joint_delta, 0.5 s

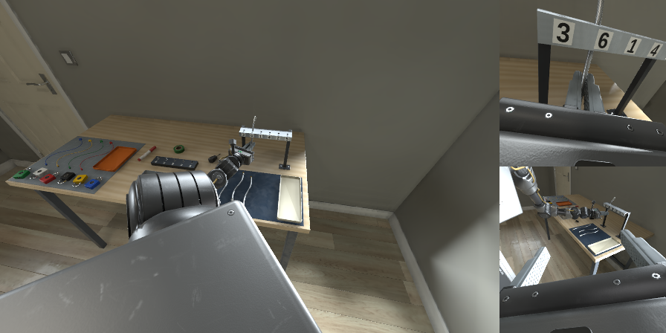R joints 71 38 -56 97 -52 46 -137, 494 -63 1201, -32 93 -16, 88 36 30, 110. L joints -18 34 30 92 5 -7 -142, 451 743 959, 85 53 -2, 53 -85 0, 6. Torso joints 788. Camera 89 74 1491, 35 66 -66, 89 -47 0

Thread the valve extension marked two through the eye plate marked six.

L535485464415519569482501
